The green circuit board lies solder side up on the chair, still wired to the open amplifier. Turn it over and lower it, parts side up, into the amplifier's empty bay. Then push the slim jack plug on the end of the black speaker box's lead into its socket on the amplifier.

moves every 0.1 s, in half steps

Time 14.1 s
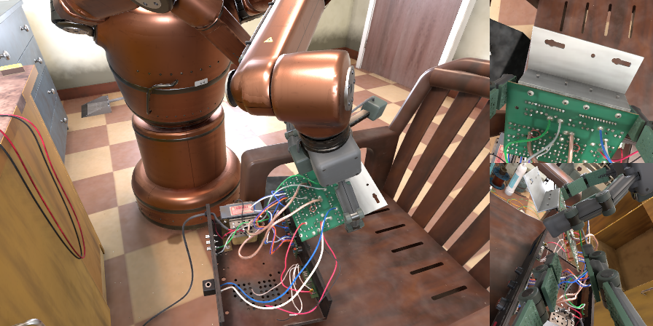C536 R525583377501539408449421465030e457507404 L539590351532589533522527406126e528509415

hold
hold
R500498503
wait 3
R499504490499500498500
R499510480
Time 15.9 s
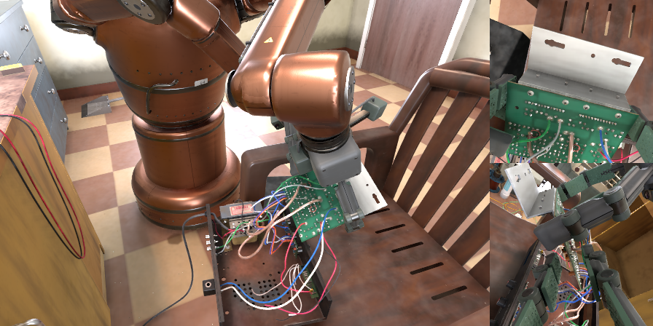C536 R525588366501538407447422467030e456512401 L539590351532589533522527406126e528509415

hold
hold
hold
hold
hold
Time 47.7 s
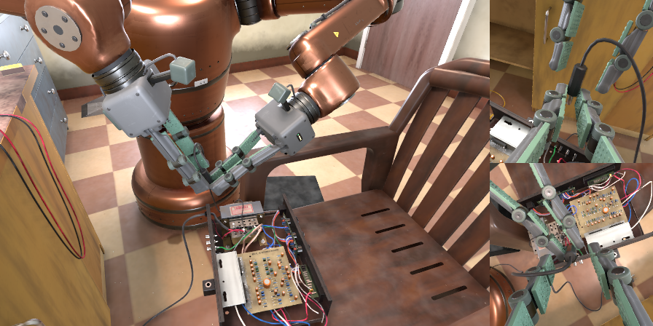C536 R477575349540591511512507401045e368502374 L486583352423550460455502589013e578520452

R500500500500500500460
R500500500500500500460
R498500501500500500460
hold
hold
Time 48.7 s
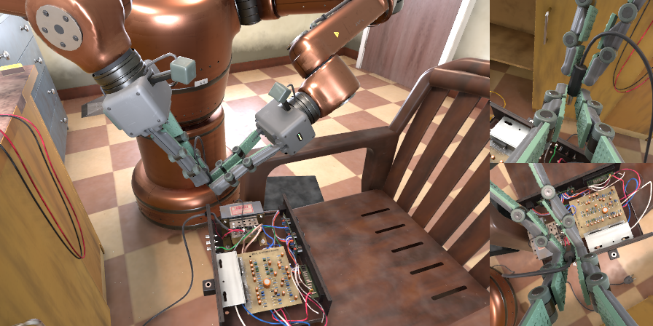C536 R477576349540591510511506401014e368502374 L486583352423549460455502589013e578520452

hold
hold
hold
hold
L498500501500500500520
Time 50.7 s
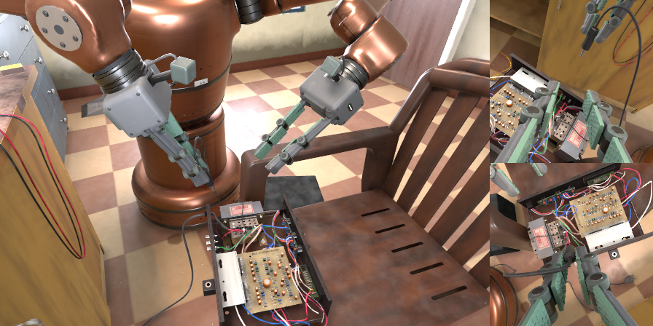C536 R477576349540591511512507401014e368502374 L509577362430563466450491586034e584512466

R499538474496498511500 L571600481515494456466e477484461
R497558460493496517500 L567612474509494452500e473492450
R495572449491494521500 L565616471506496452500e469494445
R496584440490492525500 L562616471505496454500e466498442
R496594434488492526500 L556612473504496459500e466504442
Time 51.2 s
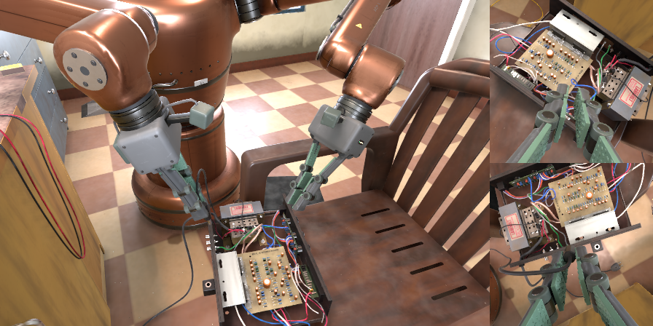C536 R477587341528596508514504401014e378506372 L524600358454584471446499584011e579510456

R496598440488492523500 L540598482502496469500e472510453
R497594450490494519500 L525582489501498480500e479514463
R497584469492496512500 L510566494e486518475
R498570483 L503552497e493522482
R499558496497500503500 L501540502
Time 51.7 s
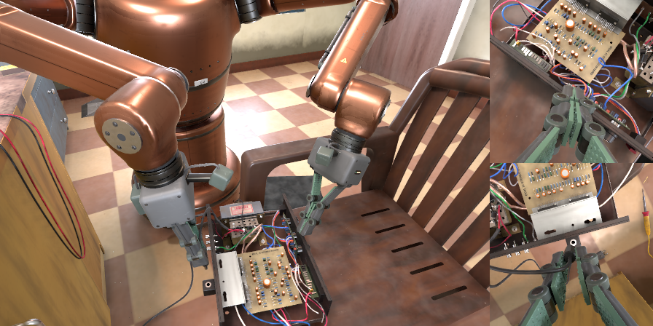C536 R476608331515599503518500402014e390515369 L529618355467590472445505584000e575514448

R500544500 L498530501
R500526500 L498518501
R500510500
hold
hold
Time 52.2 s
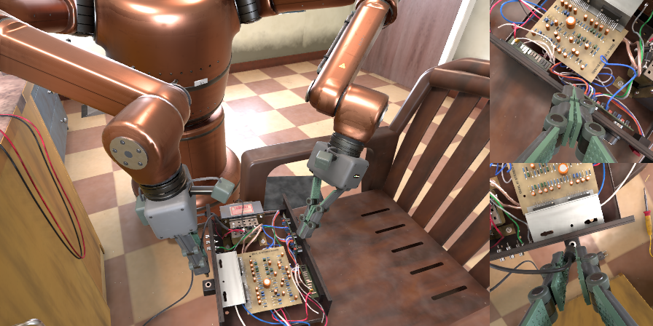C536 R477612331515599503518500402014e391518369 L529619355467590472445506583000e575515448

hold
hold
hold
hold
hold
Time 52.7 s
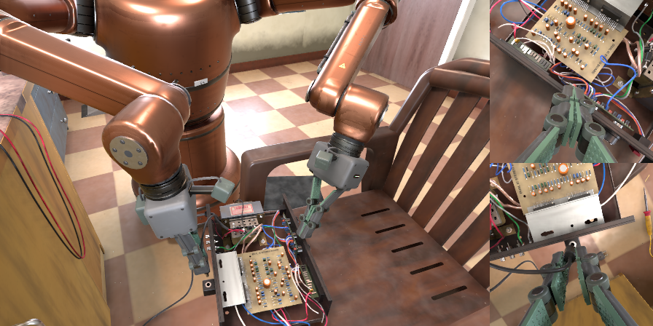C536 R477612331515599503518500402014e391518369 L529619355467590472445506583000e575515448

hold
hold
hold
hold
hold
hold
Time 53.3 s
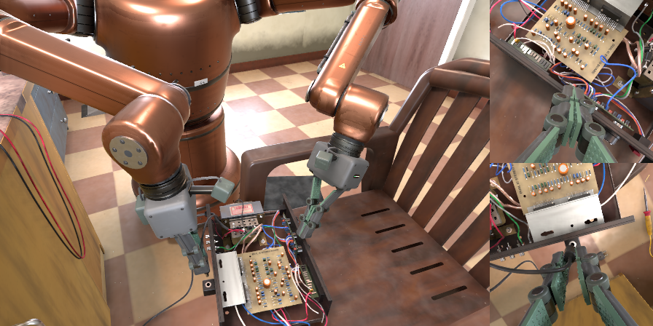C536 R477612331515599503518500402014e391518369 L529619355467590472445506583000e575515448

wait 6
R499508498
R499514498
R499524498
R499528498
R499528498
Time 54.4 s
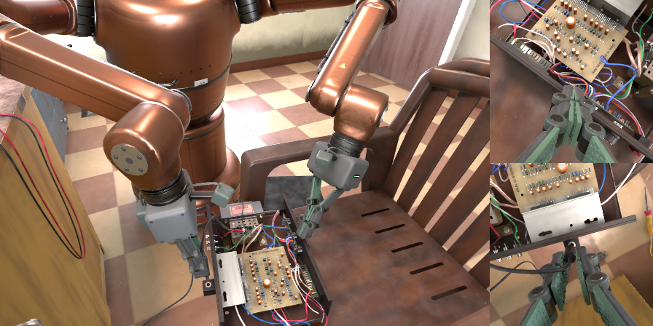C536 R476615331515599503518500402014e392520369 L529619355467590472445506583000e575515448

R499528498
R499524498
R499522498e506506500
R500520500
R500518500
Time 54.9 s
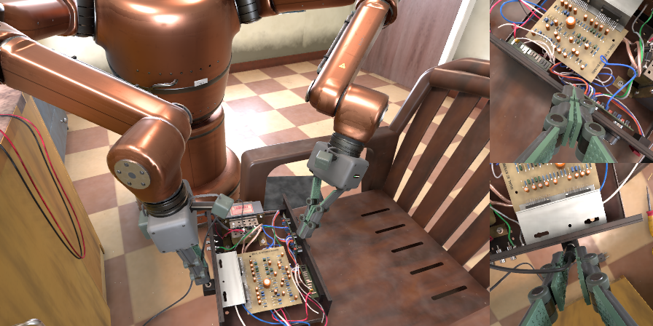C536 R476620331516599503518500402014e392522368 L529619355467590472445506583000e575515448

hold
hold
hold
hold
R497512500
R497520500
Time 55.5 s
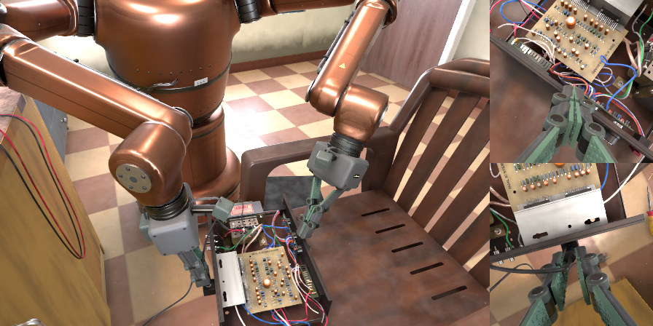C536 R476622331516599503518500402014e393523368 L529619355467590472445506583000e575515448

R497526500
R496530498
R496534498
R494532500
R494534500 L498512501502500499500
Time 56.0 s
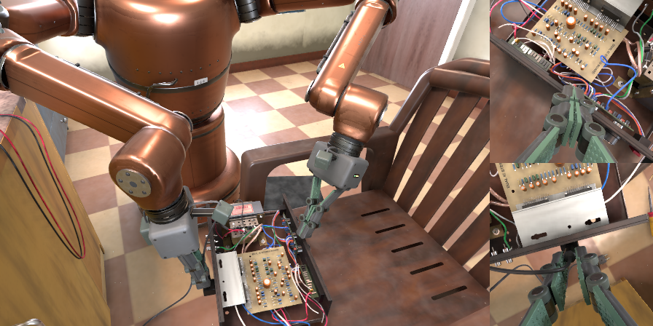C536 R476623331516599503518500402014e393525368 L529619355467590471445506583000e575515448

hold
hold
hold
R494522500
R496512498
R497504500
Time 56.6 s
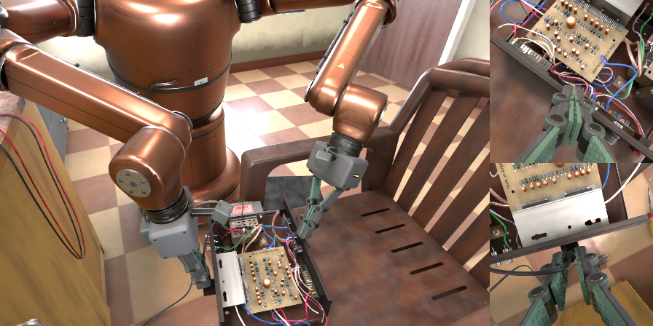C536 R476623331516599503518500402014e392525368 L529619355467590472445506583000e575515448

R497498500
R497496500
hold
hold
R497498500
R497500500500500503528
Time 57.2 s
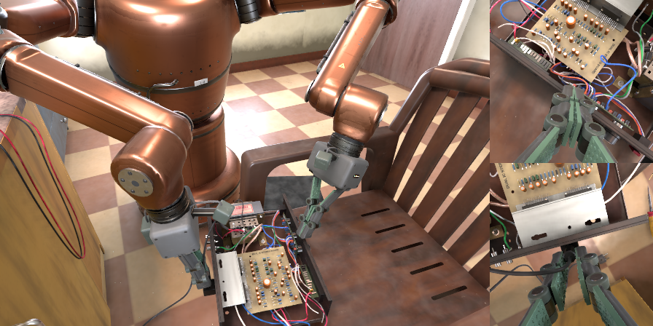C536 R477623331516599503518500402014e392524368 L529619355467590472445506583000e575515448

hold
hold
R500500500500500500500
hold
hold
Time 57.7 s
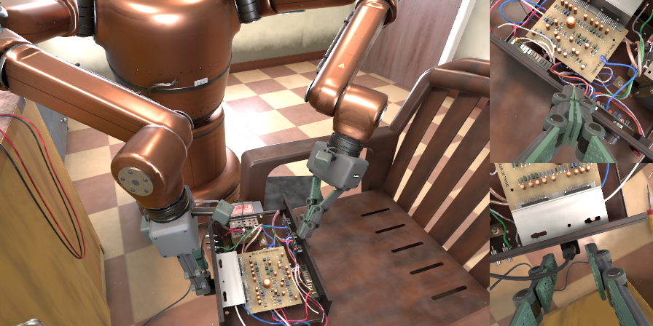C536 R476623331515599503518500402042e392524368 L529619355467590472445506583000e574515448

R499502498
R490500498e494492500
R478500496 L498510501
R465496493 L500496506
R457494493 L499476508
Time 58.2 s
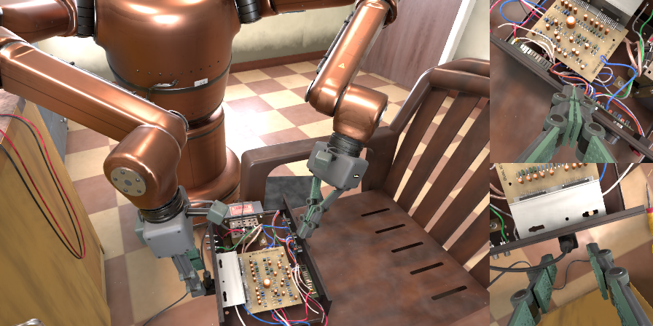C536 R473623330515599502518500402042e390523368 L529619355467590472445506583000e575515448

R448486492 L500450516
R445470492 L502424517
R454442492e457464508 L503412521e513450536
R466420495e464452510 L503406521500500500540
R479408497e475448511 L504402523500500500540
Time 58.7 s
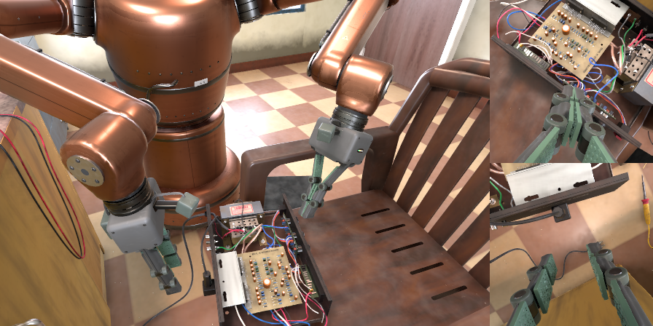C536 R464615328515599502518500402042e381518369 L530606359468590472445506583000e577507455

R485412497 L502400524500500500540
R489428499 L501408523501500502537
R492444499 L501418520
R494464500 L502430517
R497482500 L502444514
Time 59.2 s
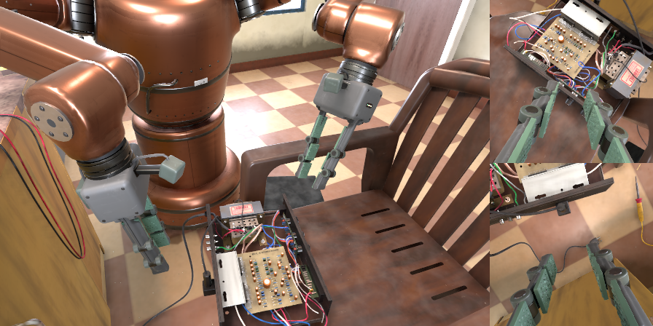C536 R461600328515599502518500402042e377510371 L530587363467590472445506583040e579500463

L501466510
hold
hold
hold
hold
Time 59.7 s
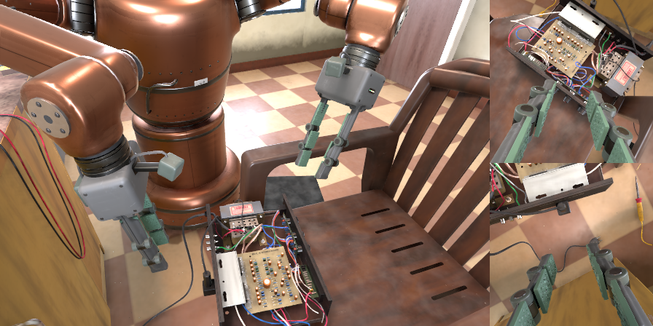C536 R461599328515599503518500402042e377510371 L530582364467590472445506583042e579498465

hold
hold
hold
hold
hold
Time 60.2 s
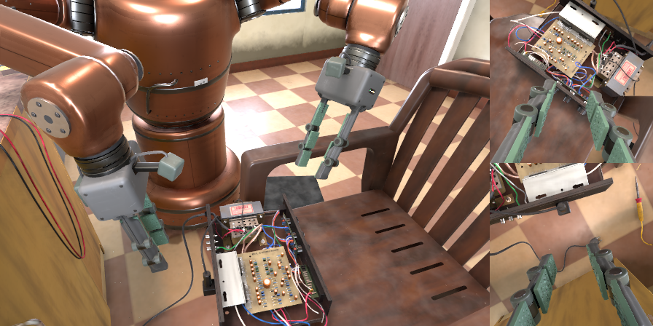C536 R461599328515599503518500402042e377510371 L530582364467590472445506583042e579498465

hold
hold
hold
hold
hold
L500498500
done
